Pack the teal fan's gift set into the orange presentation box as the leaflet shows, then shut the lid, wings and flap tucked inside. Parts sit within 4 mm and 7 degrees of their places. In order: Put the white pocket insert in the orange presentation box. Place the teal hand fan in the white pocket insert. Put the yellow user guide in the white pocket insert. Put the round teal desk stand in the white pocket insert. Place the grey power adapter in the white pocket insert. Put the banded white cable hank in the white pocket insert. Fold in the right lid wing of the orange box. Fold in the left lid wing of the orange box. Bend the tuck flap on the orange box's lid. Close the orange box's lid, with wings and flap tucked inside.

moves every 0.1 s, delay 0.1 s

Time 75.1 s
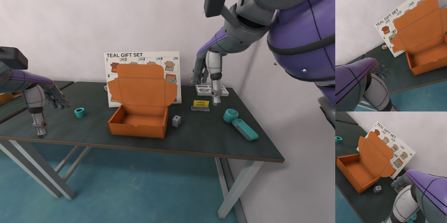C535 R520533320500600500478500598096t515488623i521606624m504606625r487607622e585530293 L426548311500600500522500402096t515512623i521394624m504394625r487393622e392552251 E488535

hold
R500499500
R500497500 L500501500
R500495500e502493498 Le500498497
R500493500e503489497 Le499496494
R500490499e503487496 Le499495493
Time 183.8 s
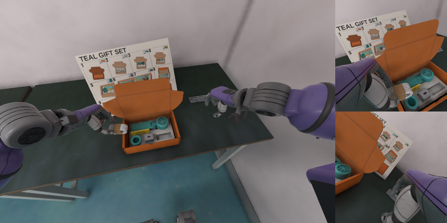C553 R541600326494599512456486589026t515518624i515575625m506544574r490540566e617540259 L455596303543590497510491401011t515472624i516435625m506456563r490458556e390572227 E489553

L564509509500495499500
L560517513501495499500
L553527515501495499500e548527522
L540534515500495500500e537520511
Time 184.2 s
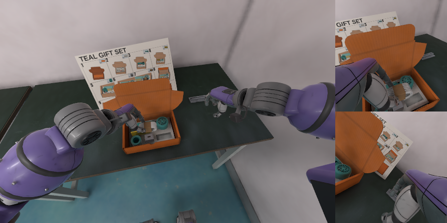C553 R541600326494599512456486589026t515518624i515575625m506544574r490540566e617540259 L480600308545589500517492402011t515472624i516435625m506456563r490458556e410586240 E489553

L524537508500497500500e523514498
L509535500e509509488
L500529497e500506486
L499525498e499504489
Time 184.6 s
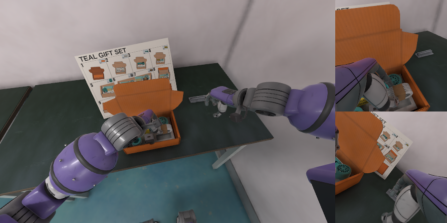C553 R541600326494599512456486589026t515518624i515575625m506544574r490540566e617540259 L489614310545589502521492403011t515472624i516435625m506456563r490458556e416591238 E489553

L499514500
hold
L499501500
hold
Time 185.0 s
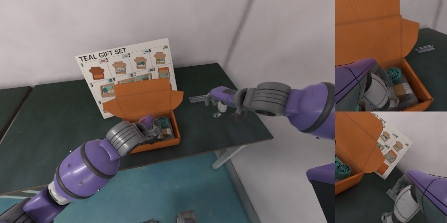C553 R541600326494599512456486589026t515518624i515575625m506544574r490540566e617540259 L489619310545589502521492402011t515472624i516435625m506456563r490458556e416591236 E489553

Lt502490498m500499499r500499499
L499502500500499499500
L499504499501499499500
L499506499
L500506499
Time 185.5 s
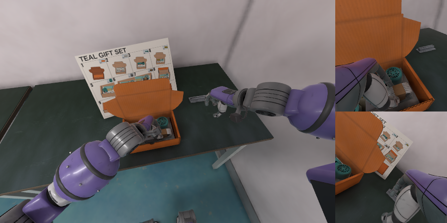C553 R541600326494599512456486589026t515518624i515575625m506544574r490540566e617540259 L489620310546589503521492403011t516471624i516435626m506455562r490457555e416591235 E489553

L500506500
L500505500
L500505500
L500506500
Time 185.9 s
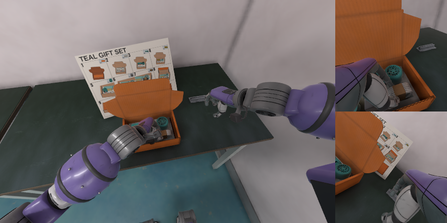C553 R541600326494599512456486589026t515518624i515575625m506544574r490540566e617540259 L489622310546589503521493403011t516471624i516435626m506455562r490457555e416592234 E489553

L500506500
L501506500
L501505500
L500505500
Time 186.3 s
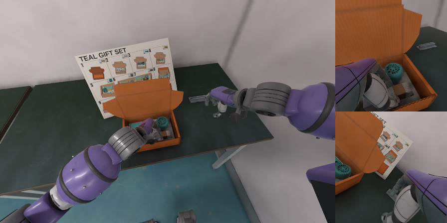C553 R541600326494599512456486589026t515518624i515575625m506544574r490540566e617540259 L489625310546589503521492403011t516471624i516435626m506455562r490457555e417592233 E489553

hold
L499502500
hold
hold
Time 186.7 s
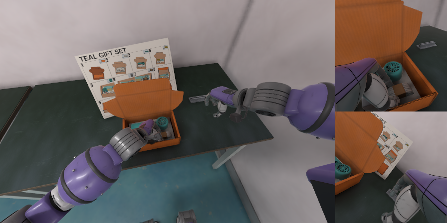C553 R541600326494599512456486589026t515518624i515575625m506544574r490540566e617540259 L489626310546589503521492403011t516471624i516435626m506455562r490457555e417592233 E489553

Lt500493498i500508498
Lt500498499i500503499
Lt500501500i500499500
Lt500501500
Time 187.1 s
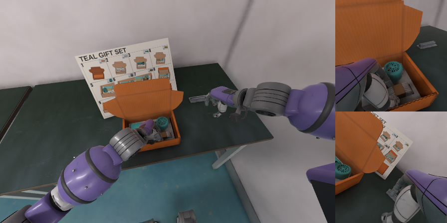C553 R541600326494599512456486589026t515518624i515575625m506544574r490540566e617540259 L489626310545589503521492403013t516472624i515434626m506455562r490457555e417592233 E489553

Lt500502500i500498500
Lt500503500i500498500
Lt500504500i500498500
hold
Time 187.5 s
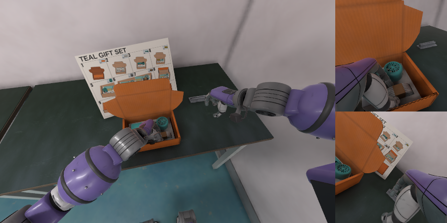C553 R541600326494599512456486589026t515518624i515575625m506544574r490540566e617540259 L489626310546589503521492403015t516473624i516432626m506455562r490457555e417592233 E489553

Lt500504500
hold
L501499500t500503500
L500492500
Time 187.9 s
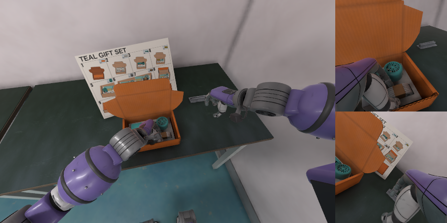C553 R541600326494599512456486589026t515518624i515575625m506544574r490540566e617540259 L489626310545589503521492403018t516476624i516431626m506455562r490457555e417592233 E489553

L500484500t500503501
L500476500t500501501m500500501r500500501
L500470500500502500500t500499500m500501505r500502505
L497470500500510505500m500502507r500501505e489487520
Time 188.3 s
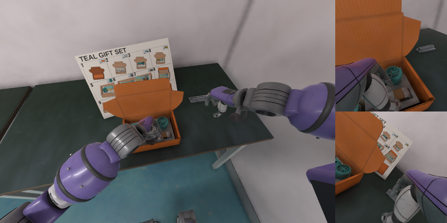C553 R541600326494599512456486589026t515518624i515575625m506544574r490540566e617540259 L489617310546589503521493402019t516477625i516431626m506455564r490457557e416591236 E489553

L493475500500519510500t499498500m500502507r500501505e482479526
L490482500501526514500m500501506r500501505e478474526
L488485498503531516500m500500505r500501505
L486490497505533516500m500500502r500501504
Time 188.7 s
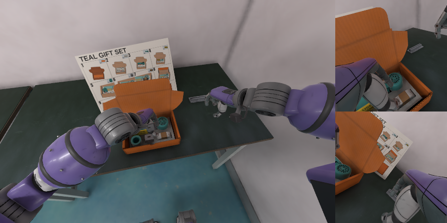C553 R541601327494599512456486589026t515518624i515575625m506544574r490540566e617540259 L485609309528596493489496401017t515476625i516431626m506457572r490459564e408582246 E489553

L486493496507534516500m500499502
L487498497508531514500
L490501497507527511500
L492503497506521508500m500500501
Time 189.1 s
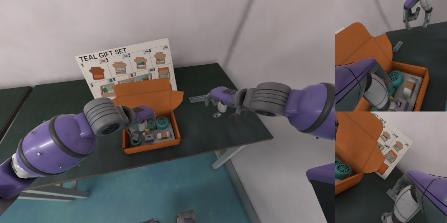C553 R541601327494599512456486589026t515518624i515575625m506544574r490540566e617540259 L479608308505600496448499415017t515476625i516431626m506456574r490460566e401573249 E489553

L495503498505514505500
L498502499503507503500
hold
hold
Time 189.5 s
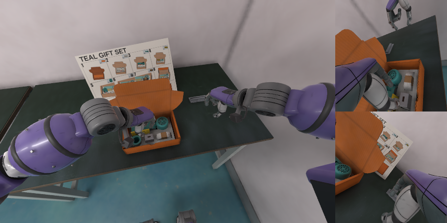C553 R541601327494599512456486589026t515518624i515575625m506544574r490540566e617540259 L477609308500600500437500422017t515476625i516431626m506457574r490460566e399572249 E489553

hold
R500501500 L500501500
R500502500e499499499 Le500494498
Re498497499 L500502500e501489495
Re497494498 L500501500e502484493
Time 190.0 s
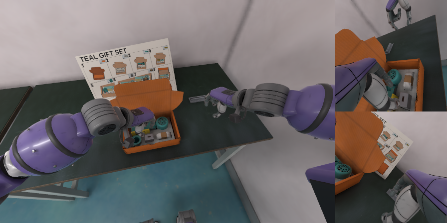C553 R541603328494599513456486589026t515518624i515575625m506544574r490540566e617542259 L477611309500600500437500422017t515476625i516431626m506457574r490460566e399572249 E489553

R500502499e496494498 L500503499499500499500e503484492
Re495494497 Le504482491
Re495493496 L500501499e506482491
Re494493496 Le506481492
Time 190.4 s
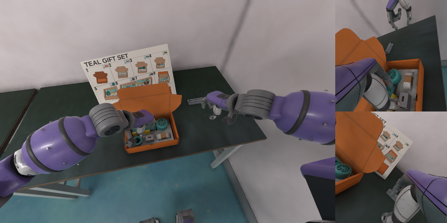C553 R540612331494599512456486589026t515518624i515575625m506544574r490540566e614548262 L476620312500600500437500422017t515476625i516431626m506457574r490460566e400574250 E489553

R500501500e494493496 Le506482493
R500500500e495494496 L500499500e506484494
R500499500e496495497 Le505487495
R500499500e497497498 L500499500
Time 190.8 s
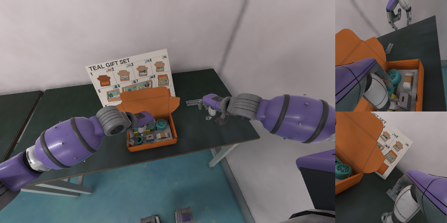C553 R539620336494599512456486589026t515518624i515575625m506544574r490540566e611554266 L475628317500600500437500422017t515476625i516431626m506457574r490460566e401575252 E489553

hold
hold
R500499500
hold
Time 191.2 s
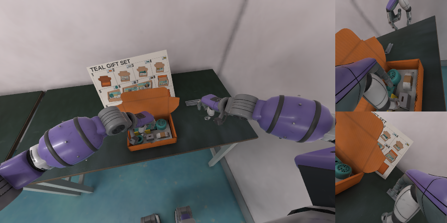C553 R539621337494599512456486589026t515518624i515575625m506544574r490540566e610554266 L475629318501600499437500422017t515476625i516431626m506457574r490460566e401575252 E489553

hold
R498498503498501504500t500502500i500498500 L500505501501500501500t500496500i499504500
R495496506494502509500t500505500i500496500 L499511501t500494500i499506500
R490495511490503516500 L500514500i500506500
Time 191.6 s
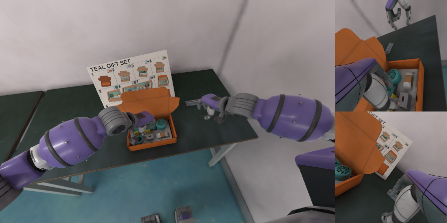C553 R538620338489599509458487590024t515520624i515574625m506544574r490540566e610554267 L475631318500600500437500422013t515473625i515433626m506457574r490460566e402576252 E489553

R485495515487504521500t500504500i500496500 L500513500t500495500i501507500
R481497518486505526500i500498500 L500509500t500495500i501507500
R479499521485506528500t499500500i500499500 Lt500495500i501507500
R478502522486507529500t500501500i500499500e482520512 Lt500495500i501507500
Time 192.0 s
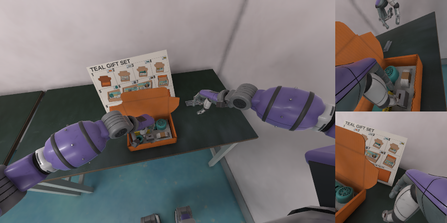C553 R530619344456590492467492594019t515523624i515571625m506544574r490540566e607556272 L475635318500600500437500422002t515467625i516442626m506456574r490460566e403577251 E489553

R477505523487507530500t500499500i500501500e475537505 L500499500t500495500i501507500
R480510518489506528500t500501500i500499500e470546497 Lt500495500i501506499
R482512515490505527500t500506499i500494499m500500499r500500499 Lt500495500i500504499
R486511511492504522500t501510498i501490498m500500497r500500497 Lt500494500
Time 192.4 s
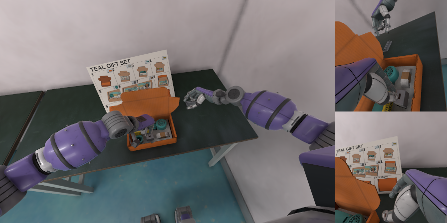C553 R520621352424563484477498597017t515524624i516570625m506544574r490540566e595572273 L475635318500600500437500422000t515461625i517448626m506456574r490460566e403577251 E489553

R490510507495503516500t500499500i499501500m500499500r500500499 Lt500495498i500505498m500500499
R495505504498502508500t500496501i499503501m500500502r500500501 Lt501491497i502510497m500500497r500500497
Rm500500502 Lt501489495i502513495
R500500501500501501500 Lt501489496i502512496m500500497r500500497
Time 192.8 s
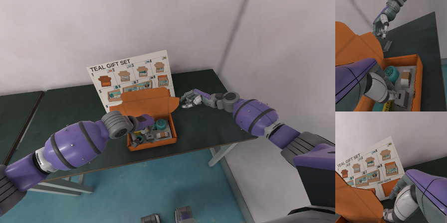C553 R517624354415550483480500598016t515525624i515569625m506543574r490540565e588579272 L475635318500600500437500422000t515459625i517449625m506456572r490460564e403577251 E489553

Lm500500497r500500497
Lm500500497r500500497
R500499500 Li502510496m500500497
Lt501491498i501507498m500500497r500499497
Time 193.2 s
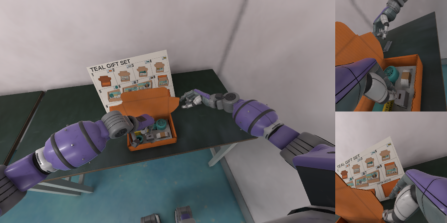C553 R517624354415550484481499598017t515524624i515569625m506543574r490540566e588579272 L475635318500600500437500422000t515460624i517450625m506456568r490460560e403577251 E489553

Lt501494499i501503499r500499499
Lt501495499i499500500m500500501r500500501
Lt501496499i500498500m500500504r500501504
Lm500500505r500501505
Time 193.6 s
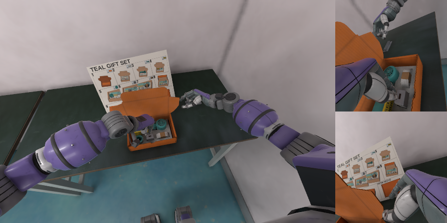C553 R517624354415550484481499598017t515524624i515569625m506543574r490540566e588579272 L475635318500600500437500422000t515461625i517450625m506456568r490459561e403577251 E489553

Lt500494498i500502499m500500504
Lt501496499i500499500m500500503r500500503
Li500499500m500500502
Lt501496499m500500502
Lr500500501
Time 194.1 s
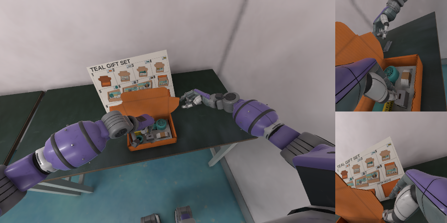C553 R517624354415550484481499598017t515524624i515569625m506543574r490540566e588579272 L475635318500600500437500422000t514462625i517450625m506457574r490460566e403577251 E489553

Lt500496499
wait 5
R493500498 L500506500
R486500496 L500512500
R481500494 L500515500
R484500493 L500512500
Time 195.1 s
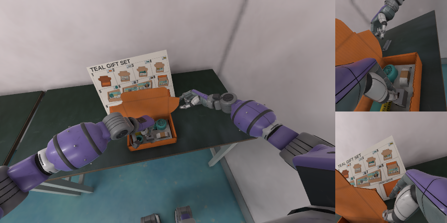C553 R513624353415550484481500598017t515524624i515569625m506543574r490540566e587580272 L475639318500600500437500422000t514462625i517450625m506457574r490460566e404578251 E489553

R492500488 L500510500
R501500483 L500507500
R504500480
R503501479500499500500
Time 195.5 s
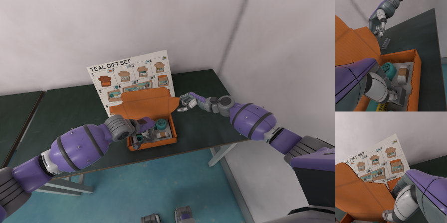C553 R511623347415550484481499598018t515524624i515570626m506543574r490540566e590579269 L475641318500600500437500422000t514462625i517450625m506457574r490460566e405579251 E489553

R499501479e513495490
R495500479
R490500481499501500500
R487501482499503500500i501495499
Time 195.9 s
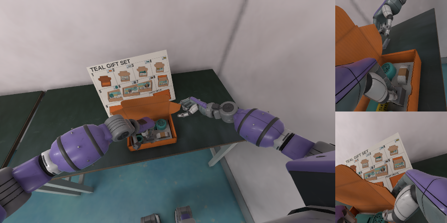C553 R510624339415550484482500598019t515524624i514573626m506543574r490540566e595577265 L475641318500600500437500422000t514462625i517450625m506457574r490460566e404579251 E489553

R487501487500505500500i501494499
R487499491500507500500i501494499
R487498494500508501500i501494499
R490498495500507502500
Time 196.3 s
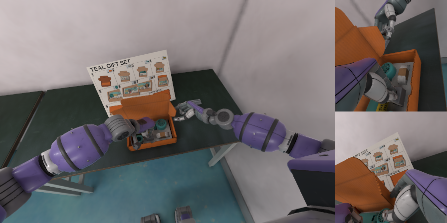C553 R506624335414550493491500600018t515524624i514571625m506543574r490540566e599571269 L475641318500600500437500422000t514462625i517450625m506457574r490460566e404579251 E489553

R492499495500508501500i502493499
R490499494500512500500
R486500494500517499500
R484502494499518499500i501495500
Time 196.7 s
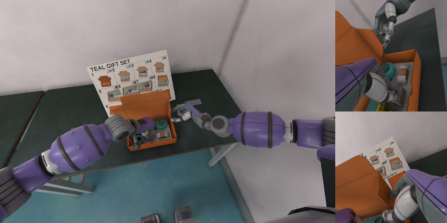C553 R502623334413549508509499600017t515524624i516568625m506543574r490540566e598563278 L475641318500600500437500422000t514462625i517450625m506457574r490460566e404579251 E489553

R485502495499516499500
R489501498500510500500i500498500
hold
Ri499500500
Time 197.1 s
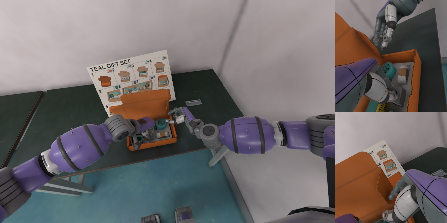C553 R498624333416550521524500597015t515524624i516566625m506543574r490540566e595566280 L475641318500600500437500422000t514462625i517450625m506457574r490460566e405579251 E489553

R499500501i500501500
Ri500502500
Ri500502500
Ri499502500
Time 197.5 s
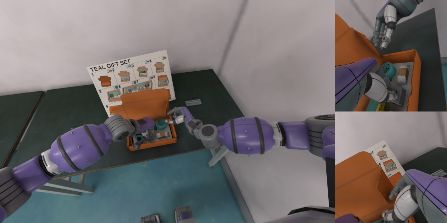C553 R498624333416550521524500597016t515524624i516567625m506543574r490540566e595566280 L475641318500600500437500422000t514462625i517450625m506457574r490460566e405579251 E489553

Ri499503501
hold
hold
Ri500502500
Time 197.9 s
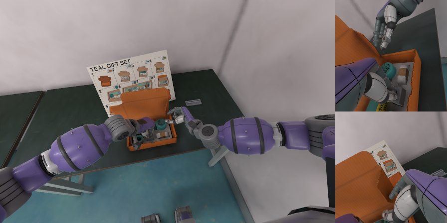C553 R498624333416550521524499597017t515524624i515569626m506543574r490540566e595566280 L475641318500600500437500422000t514462625i517450625m506457574r490460566e405579251 E489553

hold
hold
Ri499502500
hold
hold
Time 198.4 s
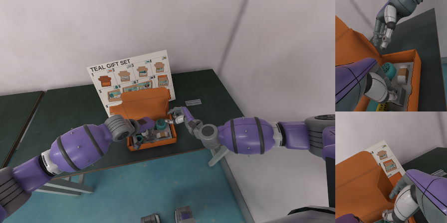C553 R498624333416550521524499597017t515524624i515569625m506543574r490540566e595566280 L475641318500600500437500422000t514462625i517450625m506457574r490460566e405579251 E489553

Ri500501500
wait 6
Ri500500501
hold
L500500500
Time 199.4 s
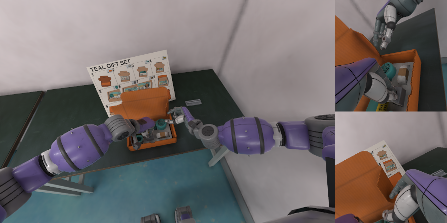C553 R498624333416550521524499597017t515524624i515570626m506543574r490540566e595566280 L475641318500600500437500422000t514462625i517450625m506457574r490460566e405579251 E489553

hold
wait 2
Ri500500499
R500500501500499500500t500503500i500494499
R504500502500494500500t500505500i501493500 L499502500t501501499i499494501
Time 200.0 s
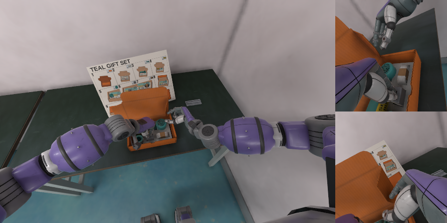C553 R498624333416550521524500597017t515524624i515569626m506543574r490540566e595566280 L475641318500600500437500422000t514461625i517450625m506457574r490460566e405579251 E489553

R509500504500488500500i501495500 L499503500t501509500i498486502
R513500505500485500500t500504500i501494500 Lt501514500i498481501
R513500505500485500500t500504500i501494500 Lt500515500i498482501
R511498505500485501500t500504500i500494500 Lt500512499i499485498
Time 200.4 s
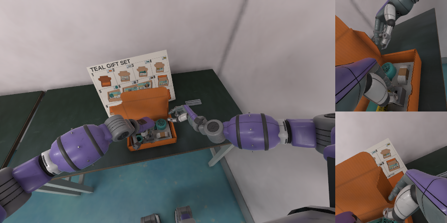C553 R502623334414550507508499600009t515529624i516563626m506543574r490540566e599563278 L475641319500600501437500422006t515470625i516441627m506457574r490460566e404579251 E489553

R509500506500487500500t499504500i500493500e504517478 L500502499t500507499i499488498
R507502507499490499500t500504500i501493500e497532469 L500499499t500501500i499490498
R511503506499494499500t500504500i501494500e492538462 L500496500t500498500
R514500505500496500500t500505500i501494499e492530469 L500493501i500501500
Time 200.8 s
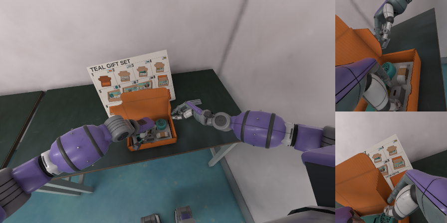C553 R505623336414550492491500600000t515534624i516555626m506543574r490540566e598573266 L475641318500600500437500422021t515478624i515427624m506456574r490460566e404579250 E489553

R514500506501496499500t500505500i500496499e493518482 L500493500i500504501
R511500507501495500500t500505500 L500494499i500505501
R509499507500495500500t500505500 L500493500i500503501
R509499506500496500500t500502499i500497499 L500493500
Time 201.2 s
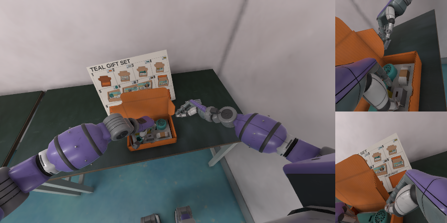C553 R511624338415550487485500599000t515539625i517552626m506543574r490540566e595579262 L475638318500600500437500422018t515476624i515429625m506457574r490460566e404578251 E489553

R519498503501495498500t500507497i501492497m500500499r500500499 L494487499499498498500
R531497499502494496500t501511496i502488496m500500497r500500497 L485481496497496496500i500501500
R527492482505488487500 L467479492493491491500
R510486463508482479500m500500497r500500497 L451482488490486486500
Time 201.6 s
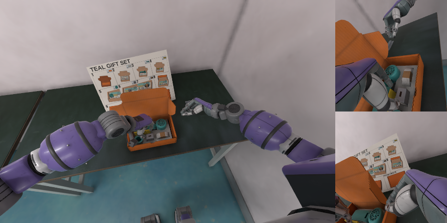C553 R520623338418554481477499597000t515540624i517550625m506543572r490540564e600575261 L471632317503600498440500420017t515476624i515430625m506457574r490460566e397574248 E489553

R486483456511479475500m500500497r500500497 L439485486488482482500
R465485459512480477500m500500497 L439487487488481479500
R448488467514479479500t501510497i501491497m500500497r500500497 L440487494489479476500
R438493475515479480500m500500497r500501497 L443488501490477473500
